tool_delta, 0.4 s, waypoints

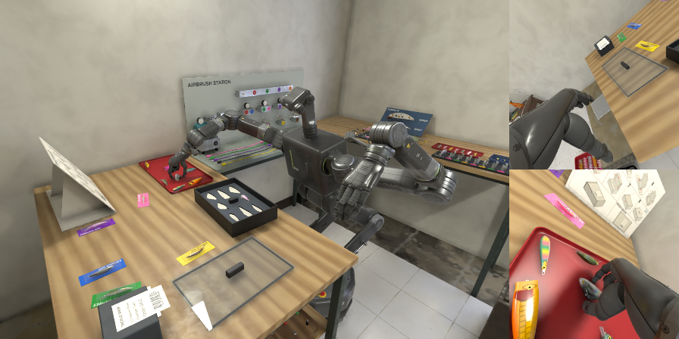R -396 606 1279, -4 99 12, -95 0 -32, 26, tips 15 20 125, 16 76 126, 7 45 63, -10 42 56, -22 42 51. L 270 407 658, 0 100 0, 77 0 64, 96, tips 15 12 123, 21 -106 124, 4 -106 125, -13 -107 122, -28 -104 102. Base. Camera 625, 0 41 91, 100 0 0

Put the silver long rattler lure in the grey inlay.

R503501501500451500492t500507499i499494499m500499510r500499509l501498507 L500499500500500501500 B500500500
